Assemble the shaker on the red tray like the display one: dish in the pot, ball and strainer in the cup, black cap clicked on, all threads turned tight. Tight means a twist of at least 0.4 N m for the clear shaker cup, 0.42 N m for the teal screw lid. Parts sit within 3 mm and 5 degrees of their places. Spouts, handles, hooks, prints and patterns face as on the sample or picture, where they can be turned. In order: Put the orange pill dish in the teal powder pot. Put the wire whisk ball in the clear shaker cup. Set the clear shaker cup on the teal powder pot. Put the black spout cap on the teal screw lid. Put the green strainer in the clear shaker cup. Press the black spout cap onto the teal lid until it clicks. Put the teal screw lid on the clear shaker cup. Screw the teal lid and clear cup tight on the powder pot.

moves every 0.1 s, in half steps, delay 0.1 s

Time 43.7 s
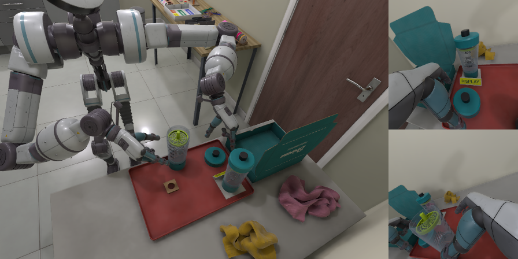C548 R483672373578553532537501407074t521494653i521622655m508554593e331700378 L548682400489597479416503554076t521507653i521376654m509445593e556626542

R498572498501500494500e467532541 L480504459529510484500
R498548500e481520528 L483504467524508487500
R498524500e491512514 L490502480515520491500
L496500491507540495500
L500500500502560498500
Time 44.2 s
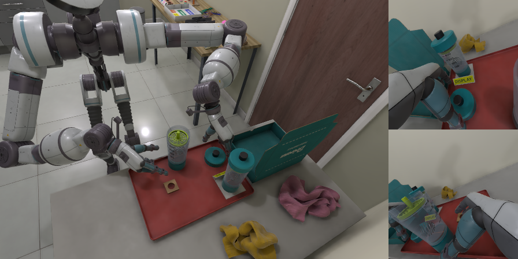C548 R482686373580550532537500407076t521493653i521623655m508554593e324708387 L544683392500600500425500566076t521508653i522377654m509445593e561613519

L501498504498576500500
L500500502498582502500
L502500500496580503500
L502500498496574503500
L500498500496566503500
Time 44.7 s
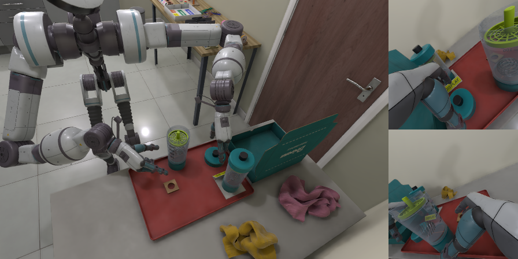C548 R482686373580550532537500407076t521493653i521623655m508554593e324708387 L544683392501600501481499598076t521508653i522377654m509445593e560618529

L500498500498554500500
L500498500498532500500
hold
L500500500500502502500
hold
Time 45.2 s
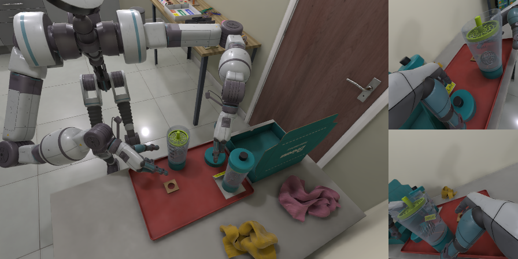C548 R482686373580550532537500407076t521493653i521623655m508554593e324708387 L544682392501600500512500599076t521508653i522377654m509445593e559619530

hold
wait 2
R500500502
R499498504
R496498503
hold
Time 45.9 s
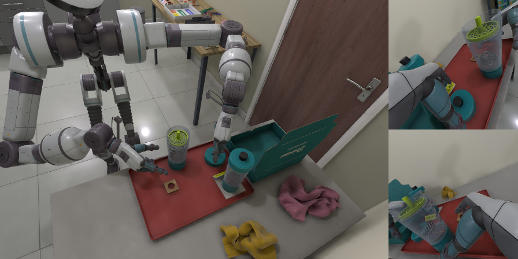C548 R482686374580550532537500407076t521493653i521623655m508554593e324708387 L544682392500600500512500599076t521508653i522377654m509445593e559619530

hold
hold
hold
Lt500501500i502498500m499500509
Lt500503500i505496500m498490534
Lt501505499i507494499m497458555
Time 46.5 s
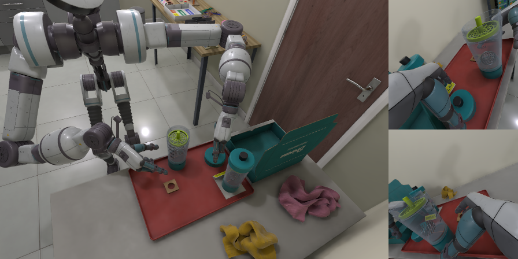C548 R482685374580550532537500407076t521493653i521623655m508554593e323708387 L544682392500600500512500599078t521509653i523376654m508446599e559619530

Lt501504498i506496499m498428548
Lt500503499m499436525
Lm501470505
Lm500489499
hold
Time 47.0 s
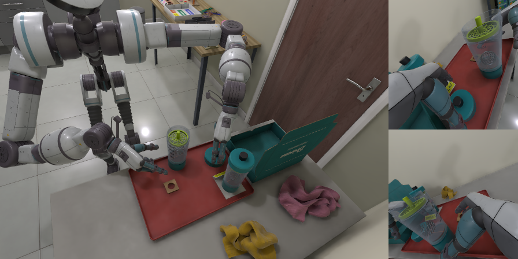C548 R482685374580550532537500407076t521493653i521623655m508554593e323708387 L544682392500600500512500599119t521513652i530371653m506375655e559619530

Lt500496501i500501501m500500499
L502508500t500494501i500506501m500501500
L502518500t500490503i500508502m500503501
L502532500t500497501i500503501m500503501
L502544500t500497500i500501500m500502500
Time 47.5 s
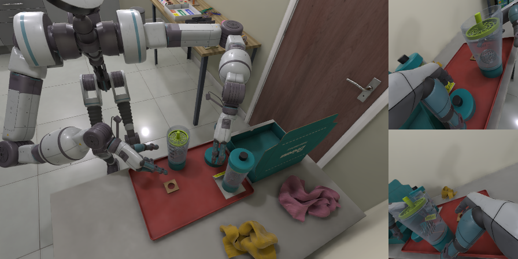C548 R482685374580550532537500407076t521493653i521623655m508554593e323708387 L544685392500600500512500599111t521506654i530377655m506374654e559619530

L502550500t500490501i500506501m500504500
L502548500t500481502i500512502m500506500
L502538500t500503499i500500499m500503500
L500528500t500512498i500499499m500504500
L500520500i500494499m500505500
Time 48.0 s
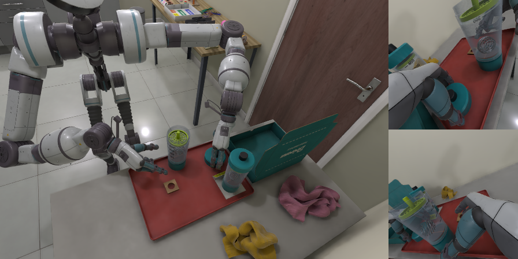C548 R482685374580550532537500407076t521493653i521623655m508554593e323708387 L544696392500600500513500599098t521500655i530382655m506380655e560619528

hold
L502502500500502500500t500503499m500505500
Lm500505500
L500500500i500499500m500505500
L500500500500502500500m500505500
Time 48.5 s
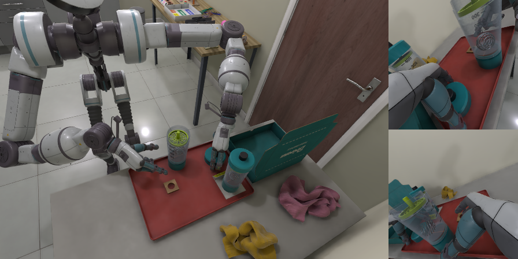C548 R482685374580550532537500407076t521493653i521623655m508554593e323708387 L544697392500600500513500599107t521509653i530377655m506387655e560619528

Lm500505500
Lm500505500
Lm500505500
Lm500505500
Lt500498500i500501500m500499500
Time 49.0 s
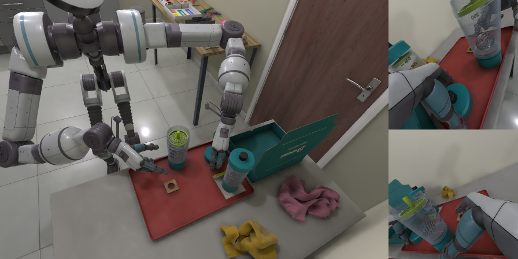C548 R482685374580550532537500407076t521493653i521623655m508554593e323708387 L544697392500600500514500599105t521510653i530376655m506394655e560619527

Lm500478500
L500498500t500501500i500497499m500474499
Lt500505499i500493499m500477499
Lm500492499
Lm500499500
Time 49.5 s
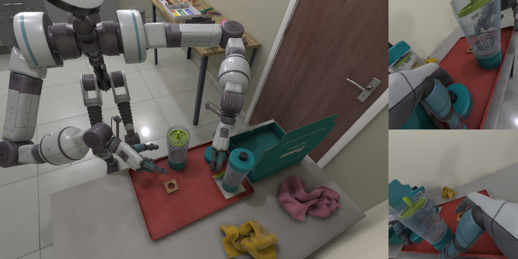C548 R482685374580550532537500407076t521493653i521623655m508554593e323708387 L544697392500600500514500599119t521512652i530372654m506368654e560619528

Lm500502500
hold
hold
hold
hold
hold
hold
hold
L500498500
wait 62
Lt500493501i500507501m500503500
L498498502t500491501i500509501m500506500
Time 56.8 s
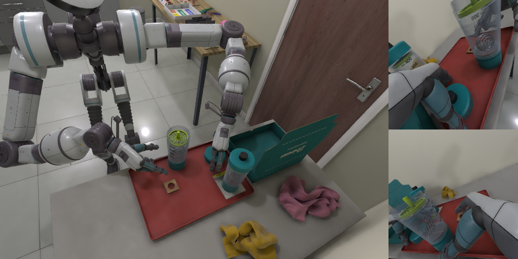C548 R482685374580550532537500407076t521493653i521623655m508554593e323708387 L544697392500600500514500599119t521513652i530371653m506370654e560619528

Lt500492501i500508501
Lt500494500i500506500m500506500
Lt500495500i500506500m500506500
Lt500495500i500505500m500506500
Lt500494500i500506500m500506500
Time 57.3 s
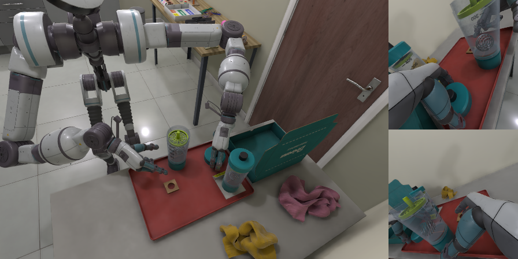C548 R482685374580550532537500407076t521493653i521623655m508554593e323708387 L544697392500600500514500599099t521501653i530384654m506379654e560619528

Lt500494500i500506500m500506500
Lt500499500i500501500m500505500
Lm500505500
Lm500505500
Lt500496500i500503500m500501500
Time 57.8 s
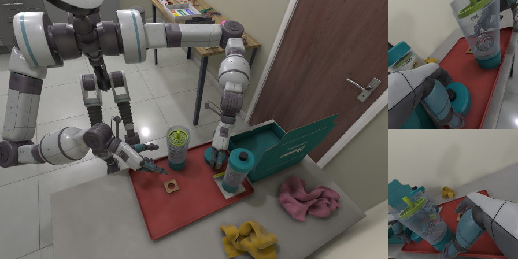C548 R482685374580550532537500407076t521493653i521623655m508554593e323708387 L544697392500600500514500599093t521500653i530386654m506387654e560619528

Lt500487501i500508501m500502500
Lt501479501i500513501m500505500
Lt501475501i499516501m500507500
L500500502t501477500m500508500
L501500504t501477500
hold
L501500504i500516500
